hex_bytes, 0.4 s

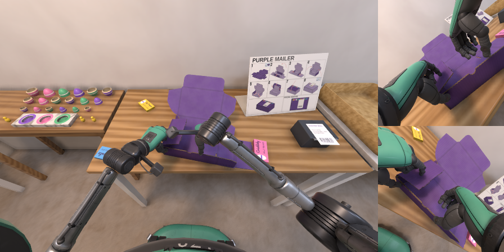R 40 449 290, 0 99 -10, -3 10 99, 33, tips 15 21 124, 21 72 125, 4 66 125, -14 70 122, -29 71 110. L -82 463 323, 27 89 37, -38 45 -81, 37, tips 15 -11 125, 16 -82 126, 6 -43 75, -10 -40 66, -22 -39 59. Base. Head 3 43. Camera 549, 0 75 66, 100 0 0

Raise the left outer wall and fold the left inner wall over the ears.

4F3A8653955C81F7D15FC8017B77FA80084380680089A80780A8598018098777F5800800800800800800A558008008007FA80F7FA800800800800800800800800800800800800800800
